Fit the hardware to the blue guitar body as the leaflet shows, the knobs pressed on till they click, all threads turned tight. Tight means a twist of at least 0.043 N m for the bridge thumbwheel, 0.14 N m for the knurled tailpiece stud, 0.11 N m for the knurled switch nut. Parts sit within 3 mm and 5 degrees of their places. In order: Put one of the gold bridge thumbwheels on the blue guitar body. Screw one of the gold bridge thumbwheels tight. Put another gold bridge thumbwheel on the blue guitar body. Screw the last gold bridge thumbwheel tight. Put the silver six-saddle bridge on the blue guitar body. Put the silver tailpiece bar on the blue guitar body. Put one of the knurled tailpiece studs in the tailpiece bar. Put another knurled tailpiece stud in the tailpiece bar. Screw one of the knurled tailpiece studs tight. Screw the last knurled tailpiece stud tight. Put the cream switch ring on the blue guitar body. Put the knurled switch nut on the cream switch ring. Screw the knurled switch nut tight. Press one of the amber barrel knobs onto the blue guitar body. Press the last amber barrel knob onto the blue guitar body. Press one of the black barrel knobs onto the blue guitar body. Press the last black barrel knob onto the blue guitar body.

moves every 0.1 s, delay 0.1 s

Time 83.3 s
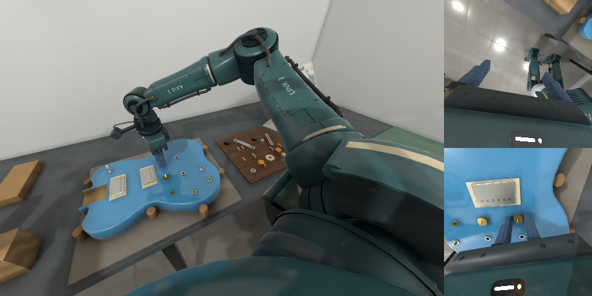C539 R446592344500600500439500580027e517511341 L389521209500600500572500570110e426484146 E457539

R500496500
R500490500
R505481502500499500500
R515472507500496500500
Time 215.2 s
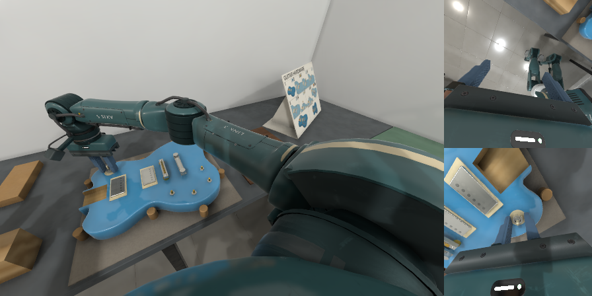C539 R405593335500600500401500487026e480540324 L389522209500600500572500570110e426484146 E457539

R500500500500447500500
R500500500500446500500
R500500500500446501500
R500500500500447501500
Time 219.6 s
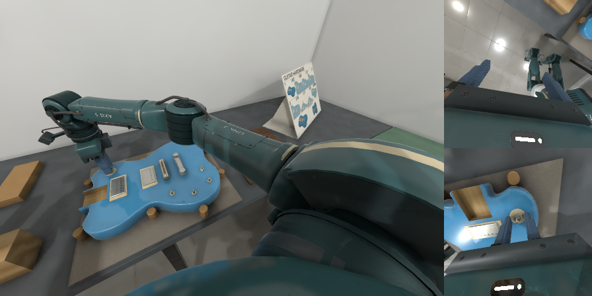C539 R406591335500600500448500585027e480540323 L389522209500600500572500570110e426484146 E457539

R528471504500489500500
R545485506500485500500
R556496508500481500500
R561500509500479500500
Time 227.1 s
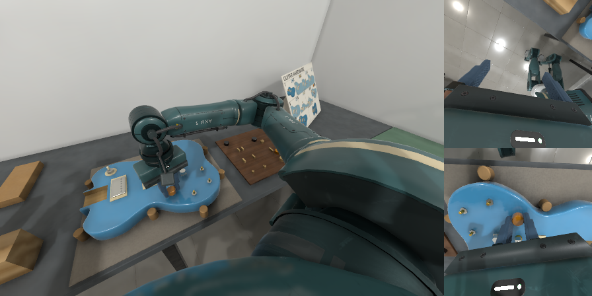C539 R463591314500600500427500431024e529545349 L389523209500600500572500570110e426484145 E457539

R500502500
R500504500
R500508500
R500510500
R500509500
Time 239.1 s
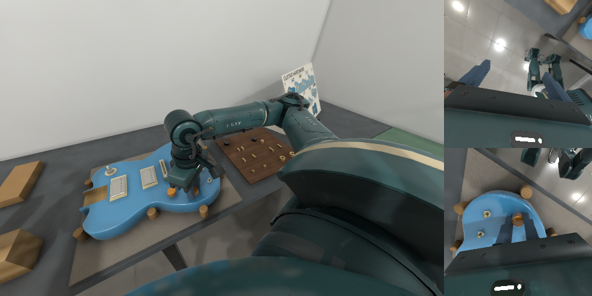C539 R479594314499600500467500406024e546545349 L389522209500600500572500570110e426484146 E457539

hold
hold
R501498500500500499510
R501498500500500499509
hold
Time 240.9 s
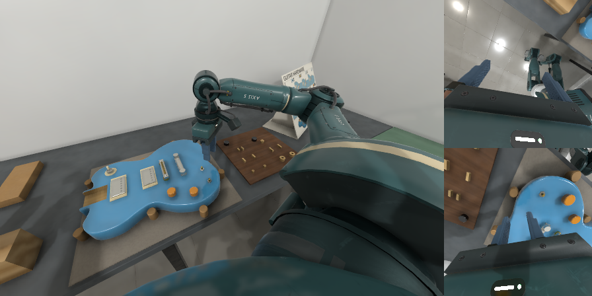C539 R490582345499600500467499406036e564541344 L389522209500600500572500570110e426484146 E457539

R519501555e508496497
R519503554
R518509551
R515520542
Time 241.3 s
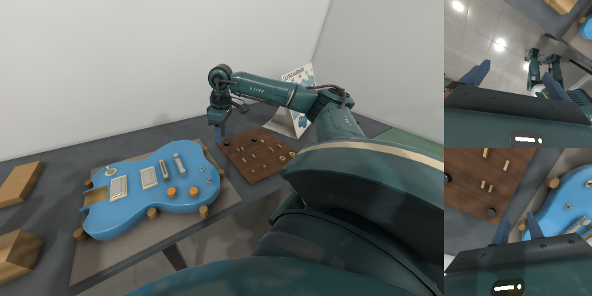C539 R498583369500600499467499406036e568540343 L389523209500600500572500570110e426484145 E457539

R511528531
R506525520
R502516511
R501508505
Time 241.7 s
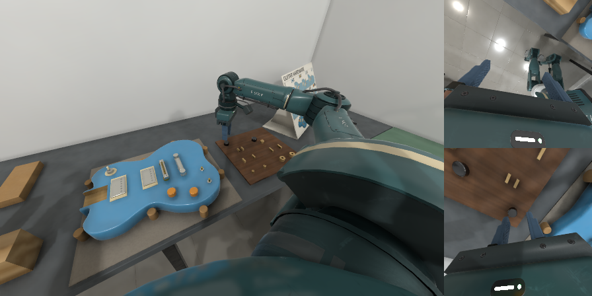C539 R504592383500600499467499406036e567543343 L389523209500600500572500570110e426484145 E457539

hold
hold
hold
R499504502
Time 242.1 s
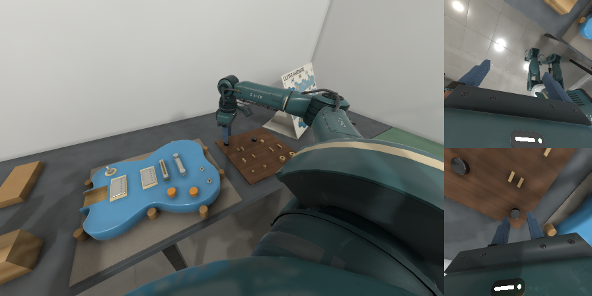C539 R504594384500600500467500406036e567543343 L389523209500600500572500570110e426484145 E457539

R499509504
R499517505
R500521504
R500518502
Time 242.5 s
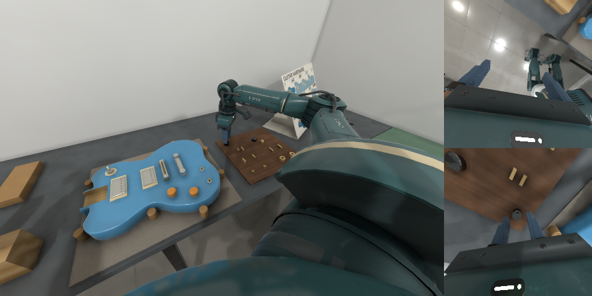C539 R504600386500600500467500406036e566544344 L389523209500600500572500570110e426484145 E457539

R500511501
R500506500
R500502500
hold
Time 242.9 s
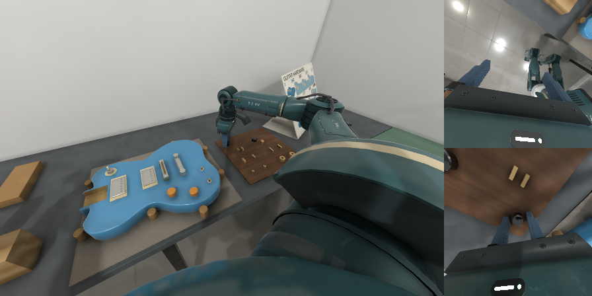C539 R504604386500600500467500406036e566546344 L389523209500600500572500570110e426484145 E457539

R500499500500500500464
hold
hold
hold
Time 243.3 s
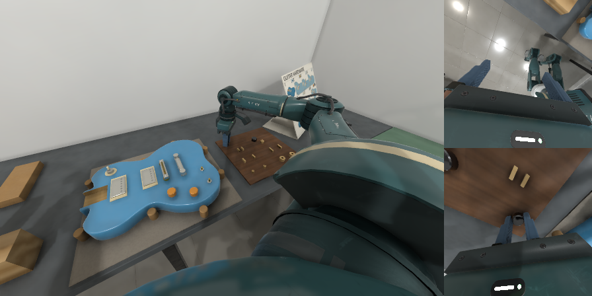C539 R504604386500600500467500406024e566546344 L389523209500600500572500570110e426484145 E457539

hold
hold
R500495500
R500487500
R499475500
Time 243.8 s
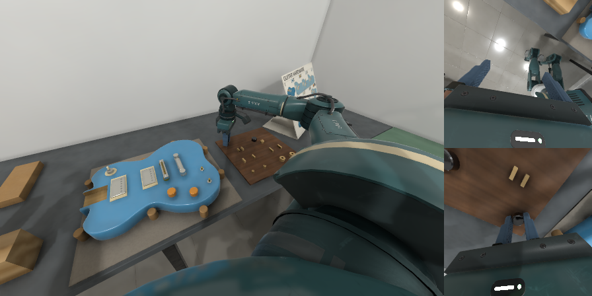C539 R504602386500600500467500406024e566545344 L389523209500600500572500570110e426484145 E457539

R498465497
R494459486
R489461474
R483475462
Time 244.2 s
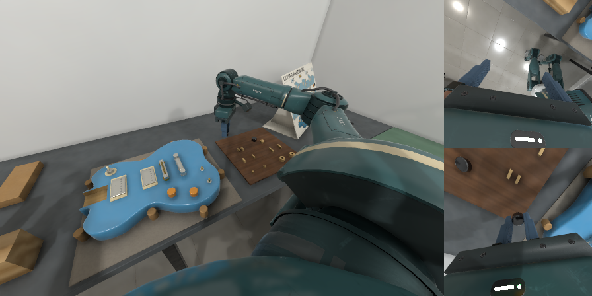C539 R502587382500600500467500406024e566542344 L389523209500600500572500570110e426484145 E457539

R479489454e499495501
R478497451
R477499450
R476502449
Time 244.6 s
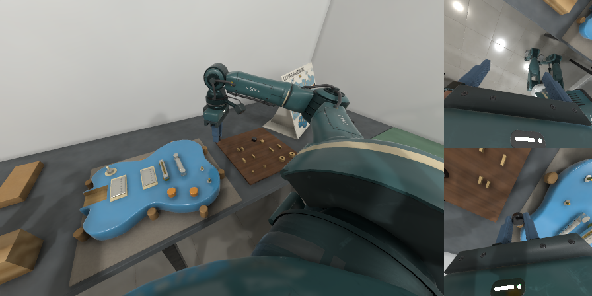C539 R493582363500600501467501406024e566540344 L389523209500600500572500570110e426484145 E457539

R477503450
R480506456
R484510464
R489512476
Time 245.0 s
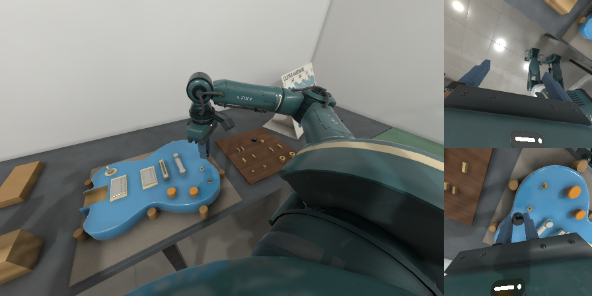C539 R484584343500600501467501406024e560541346 L389523209500600500572500570110e426484146 E457539

R494510487
R498506496
hold
R500501500
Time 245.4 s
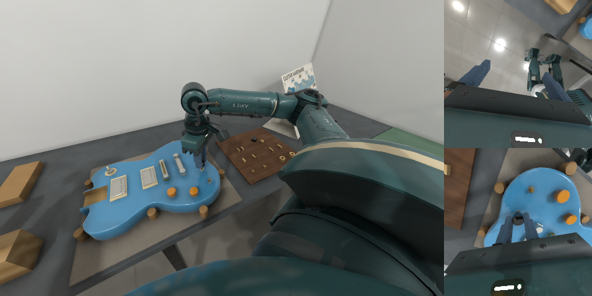C539 R482588338500600500467500406024e556543347 L389523209500600500572500570110e426484145 E457539

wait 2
R500501500
R500503500
R500506500
R500508500
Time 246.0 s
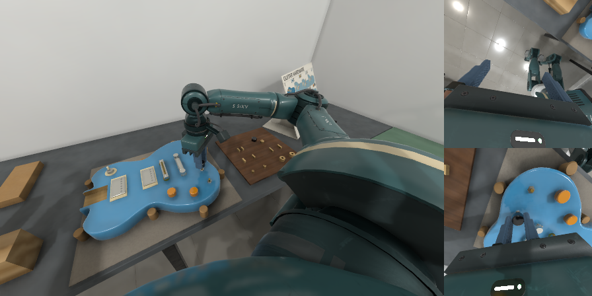C539 R482588338500600500467500406024e557543347 L389523209500600500572500570110e426484145 E457539

R500507500
R500504501
hold
R500502500
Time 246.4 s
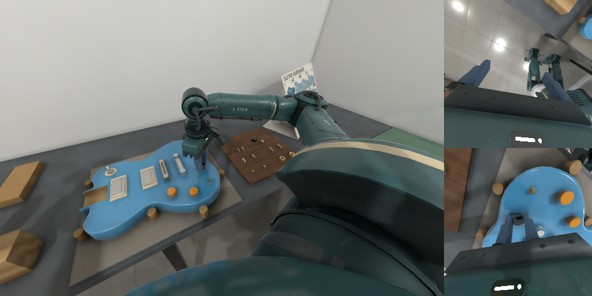C539 R482591338500600500467500406024e557544347 L389523209500600500572500570110e426484146 E457539

hold
hold
R500501500
R500504500
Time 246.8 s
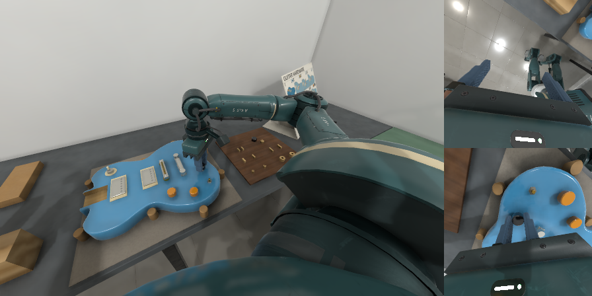C539 R482591338500600500467500406024e557544347 L389523209500600500572500570110e426484145 E457539

R500508500
R500510500
R500509500
R500511500
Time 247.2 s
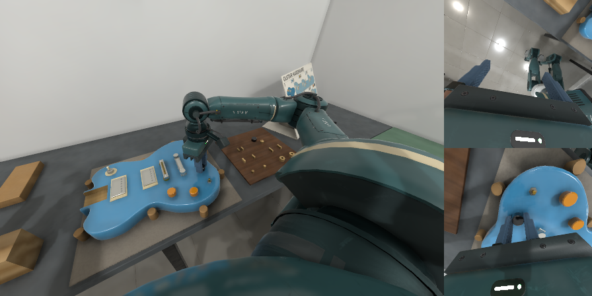C539 R482593338499600501467500406024e557545347 L389523209500600500572500570110e426484146 E457539

hold
hold
R501507500
hold
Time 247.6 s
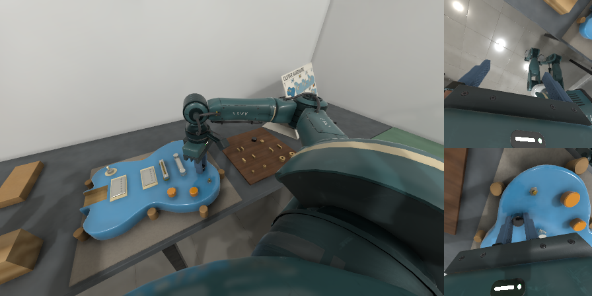C539 R482594338499600500467500406024e557545347 L389523209500600500572500570110e426484146 E457539

R501506500
R501504500
R501502500
R501500500e499497500
R501498500e499496500
Re499497501
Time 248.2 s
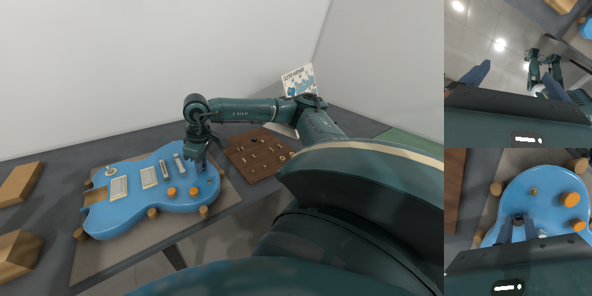C539 R482595338499600500467500406023e557546346 L389523209500600500572500570110e426484145 E457539

hold
hold
hold
R501498500500500499510
